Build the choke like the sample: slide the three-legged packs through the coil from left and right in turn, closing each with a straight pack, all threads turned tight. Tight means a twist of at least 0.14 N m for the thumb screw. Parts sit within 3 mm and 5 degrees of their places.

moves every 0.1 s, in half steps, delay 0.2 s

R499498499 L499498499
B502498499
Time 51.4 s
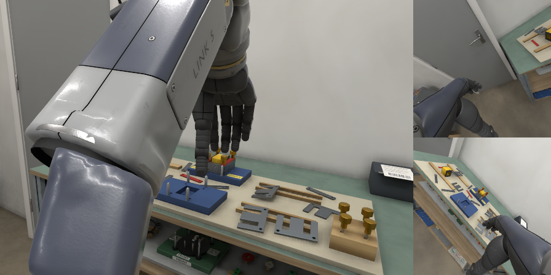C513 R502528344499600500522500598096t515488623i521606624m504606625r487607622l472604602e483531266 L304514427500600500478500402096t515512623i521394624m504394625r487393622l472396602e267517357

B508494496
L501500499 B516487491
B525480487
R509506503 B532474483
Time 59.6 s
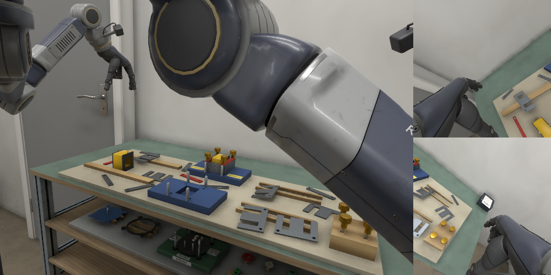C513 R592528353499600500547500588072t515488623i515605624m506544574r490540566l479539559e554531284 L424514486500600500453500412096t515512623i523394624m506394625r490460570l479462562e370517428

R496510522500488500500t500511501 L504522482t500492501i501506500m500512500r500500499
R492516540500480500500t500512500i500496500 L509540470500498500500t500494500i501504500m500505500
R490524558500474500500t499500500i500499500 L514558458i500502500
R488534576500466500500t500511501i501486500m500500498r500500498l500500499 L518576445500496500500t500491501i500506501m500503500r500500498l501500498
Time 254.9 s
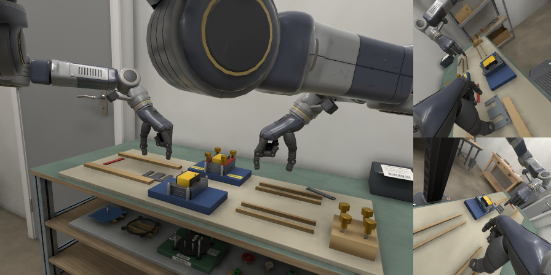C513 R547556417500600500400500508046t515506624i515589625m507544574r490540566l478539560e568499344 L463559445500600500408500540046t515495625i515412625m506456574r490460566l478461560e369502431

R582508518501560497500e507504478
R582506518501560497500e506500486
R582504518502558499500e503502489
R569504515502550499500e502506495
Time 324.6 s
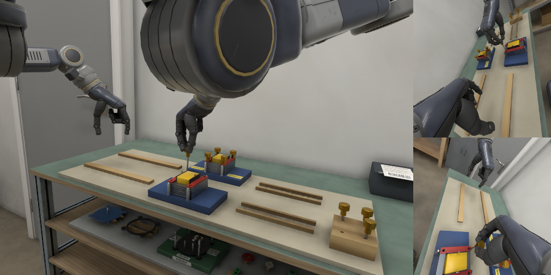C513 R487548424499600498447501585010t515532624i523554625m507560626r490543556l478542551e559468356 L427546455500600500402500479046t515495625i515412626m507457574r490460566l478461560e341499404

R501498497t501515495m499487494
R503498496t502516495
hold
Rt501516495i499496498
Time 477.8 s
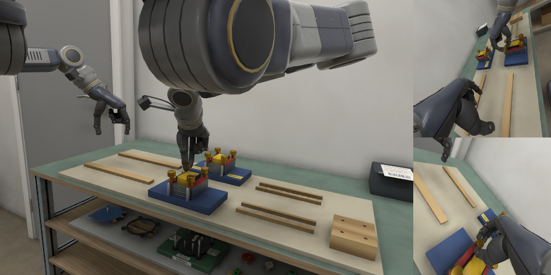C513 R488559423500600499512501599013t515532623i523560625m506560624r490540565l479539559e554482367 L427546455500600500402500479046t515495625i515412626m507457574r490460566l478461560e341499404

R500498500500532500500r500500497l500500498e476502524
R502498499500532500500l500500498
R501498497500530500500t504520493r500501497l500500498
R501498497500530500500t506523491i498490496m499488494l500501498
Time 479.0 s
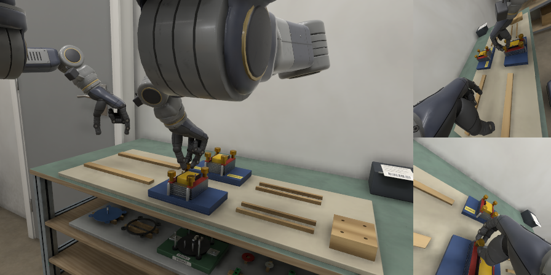C513 R487559423500600500568500573009t509535623i525557624m505560624r490542556l478542551e541488379 L427546455500600500402500479046t515495625i515412626m507457574r490460566l478461560e341499404

R503498496500532500500
R503498496500532500500t515528487
R503498496500532500500
R503498496499530498500t516528487i497488495e479494511
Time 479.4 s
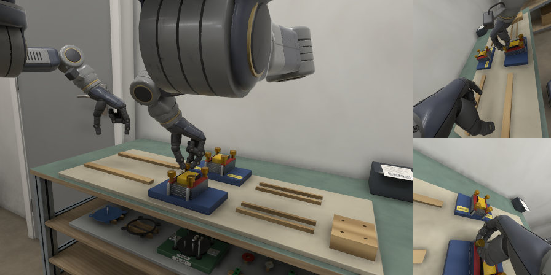C513 R487559423500600500584500555009t509535623i524557624m505560625r490543556l478542551e536490382 L427546455500600500402500479046t515495625i515412626m507457574r490460566l478461560e341499404

R502498495499518498500
R503498496500506500500t517528487
Rt518528487i496487494
hold
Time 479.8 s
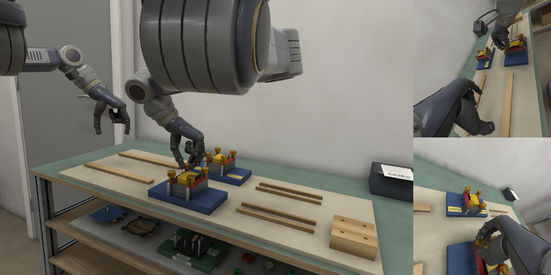C513 R487559423501600500593500538009t509535622i525558624m505559624r490543556l478542551e532490385 L427546455500600500402500479046t515495625i515412626m507457574r490460566l478461560e341499404

Rt513522492i497489496m500489495
Rt504508498i499496499m500496499
Rt499500500i501500500m500501500
Rt499499500i500502500m500502500
R501498497500494500500t500498500i500503500m500503500
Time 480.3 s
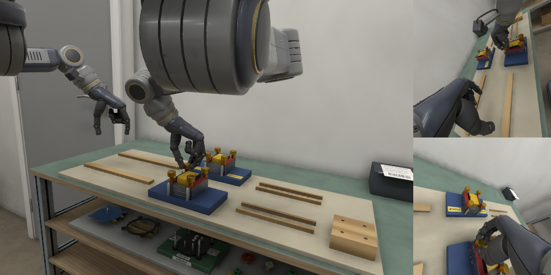C513 R487559423500600500593500538010t511534623i525558624m505560625r490543556l478542551e532490384 L427546455500600500402500479046t515495625i515412626m507457574r490460566l478461560e341499404

R501498497500460500500t500497499i500504500m500504500
R501500497501426502500m500503500e546472471
R501498497501410502500t500497500
R500498496500406500500t506501502i499500501m501499501r500497510l501497509e570470449
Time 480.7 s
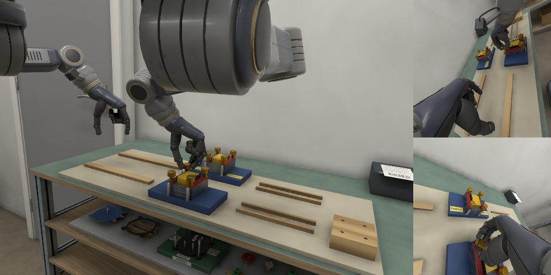C513 R488559423500600499587500550017t509531623i525562625m505563625r490543556l478542551e534489383 L427546455500600500402500479046t515495625i515412626m507457574r490460566l478461560e341499404

R500498496500406500500t506505500i498499500m501498499r500497509l501497508
R500500496501414502500t504501501i499498500m501498500r500499508l501499507e561478440
R501500497501448502500t501504500i500495500m500495500
Rt500498501i500496501m500496501r500500501
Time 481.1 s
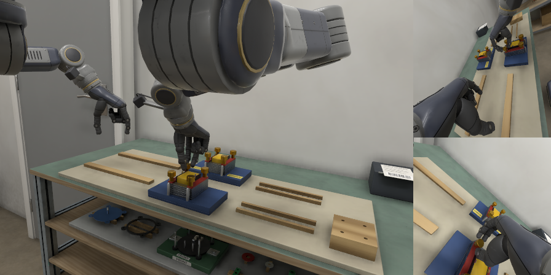C513 R488559423501600499534500594018t514531624i524563625m506563625r490540564l479539558e549482372 L427545455500600500402500479046t515495625i515412626m507457574r490460566l478461560e341498404

Ri499502500m500498500
Rt501512497i498495498m500496498r500500498l500500499
Rt503525491i498489495m499490494r500500497l500500497
R500500496500504500500t503525490i498488495m499489494r500500497
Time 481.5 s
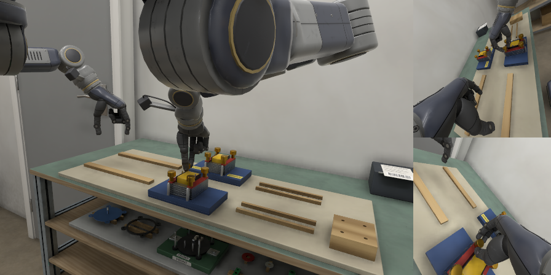C513 R488559423500600500511500599016t515530625i524561626m506560626r490540566l479539560e553480368 L427546455500600500402500479046t515495625i515412626m507457574r490460566l478461560e341499404

R499498498500516500500t503522492i498488496r500500497l501500497
R500498500500526500500m500489495r500500497
R502498499500530500500t504522492m500488495r500500497l501501498
R501498497500530500500t505525490i498488495r500500497l500500498
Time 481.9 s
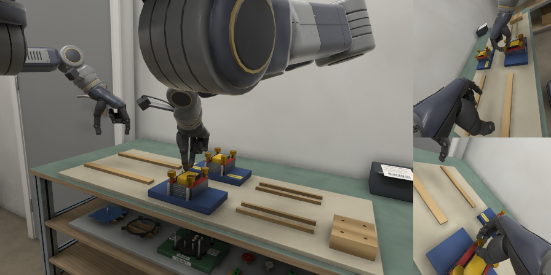C513 R488559423500600499517501599011t514534624i523560625m505560625r490540563l479539557e552481369 L427546455500600500402500479046t515495625i515412626m507457574r490460566l478461560e341499404

R501498497502530499500t506527489i498487495m500487494l500500498e475504522
R501498497502532499500t507529487i498486494m500485492r500501497l500500498
R503498496500532500500t508531486i497486494m499484492l500501498
R501498497500530500500t509531486
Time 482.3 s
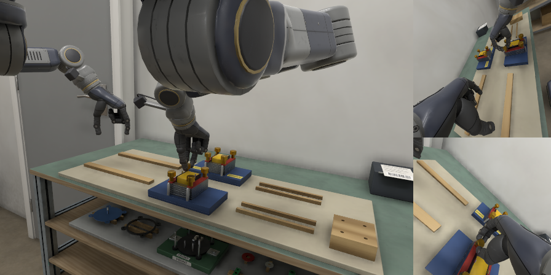C513 R487559423500600500539500592011t512534624i524559625m506560625r490540559l479540554e548483373 L427546455500600500402500479046t515495625i515412626m507457574r490460566l478461560e341499404

R503498496500530500500m499483492r499501499l500501499e472504519
R504498498500532500500t512530487r499501499l500501499
R504498498499532498500
R503498496500530500500t514530486m498483491r500501499
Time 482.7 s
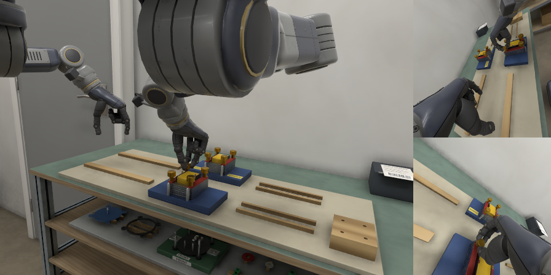C513 R487559423500600500559500581009t509535623i523558624m505561625r490541557l479541552e543485378 L427546455500600500402500479046t515495625i515412626m507457574r490460566l478461560e341499404

R503498496500530500500
R503498496500532500500
R503498496500532500500t517530486i497486494m501485493e478508514
R503498496500532500500
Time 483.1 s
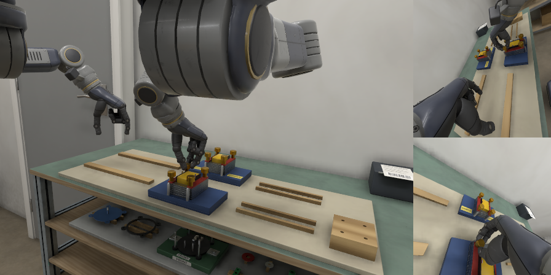C513 R487559423500600500576500565008t508535623i523558624m504559624r490542556l478542551e538487381 L427546455500600500402500479046t515495625i515412626m507457574r490460566l478461560e341499404

R503498496499532498500
R500498496500530500500t519530486
R500498496500518500500
Rt521531485i497485494m499485492
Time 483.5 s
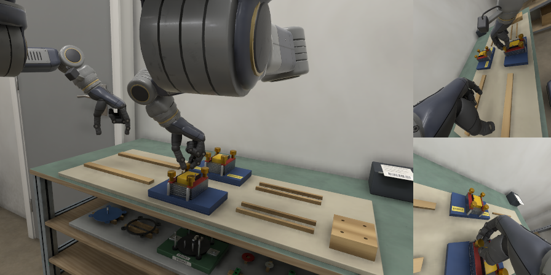C513 R488559423500600500589500545008t507535623i523558624m506559624r490542556l478542551e533490384 L427546455500600500402500479046t515495625i515412626m507457574r490460566l478461560e341499404

hold
Ri497482493m499488493
R498498501t514523491i498486495m499491496
Rt505508498i499495499m500497499
